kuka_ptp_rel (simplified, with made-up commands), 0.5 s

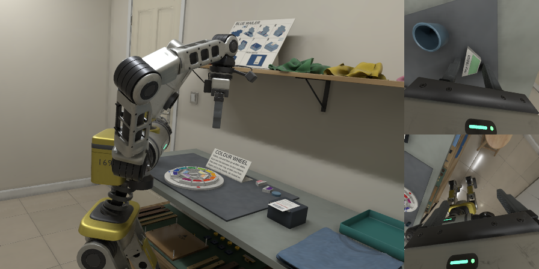R joints -8 144 54 96 -28 108 -132, 283 -189 450, 0 0 -100, 0 -100 0, 110. L joints 57 115 -130 44 -23 62 101, -85 759 31, 0 0 -100, -29 96 0, 51. Torso joints 385. Base. Camera 272 -1117 598, -3 98 -20, 99 5 9

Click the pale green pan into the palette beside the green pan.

L: PTP_REL {A1 0.13, A2 0.06, A3 -0.03, A4 0.08, A5 0.05, A6 -0.31, A7 -0.06}
L: GRIP(0.0)
